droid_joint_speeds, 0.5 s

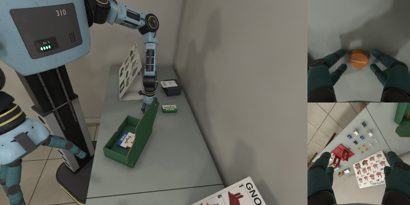R joints 106 78 -106 133 74 -75 -33, 438 -268 1171, 38 0 -93, 0 100 0, 112, tips 19 -66 131, 19 66 131, -19 66 131, -19 -66 131. L joints 58 65 -118 100 45 -35 -32, 326 336 820, 12 -1 -99, 10 100 0, 54, tips 19 35 131, 19 -35 131, -19 -35 131, -19 35 131. Torso joints 882. Base. Camera 684 -289 1524, -36 66 -66, 84 54 8

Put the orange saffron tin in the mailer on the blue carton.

[0.00, 0.00, 0.00, 0.00, 0.00, 0.00, 0.00, 0.00, 0.000, 0.000, 0.000, 0.000, 0.000, 0.000, 0.000, 0.000, 0.000, 0.000, 0.000, 0.000, -0.01, 0.00, 0.00, -0.01, 0.00, 0.01, 0.00, 0.72, 0.000, -0.024, 0.001, 0.000, 0.023, 0.001, 0.000, 0.024, 0.000, 0.000, -0.024, 0.001, 0.000, 0.000, 0.000, 0.000]
